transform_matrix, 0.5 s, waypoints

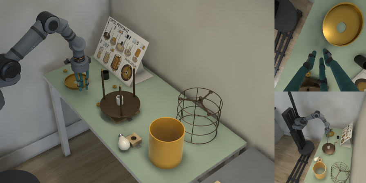R 612 8 53, 1 1 -100, 29 96 1, 30. Base. Camera -101 -1484 1333, 46 62 -63, 80 -60 -1
matrix: -0.958 0.288 0.010 0.612 0.288 0.958 0.006 0.008 -0.008 0.009 -1.000 0.053; gripper: 0.030
base: 0.000 0.000 0.000

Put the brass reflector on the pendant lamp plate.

matrix: -0.958 0.288 0.010 0.612 0.288 0.958 0.006 0.022 -0.008 0.009 -1.000 0.055
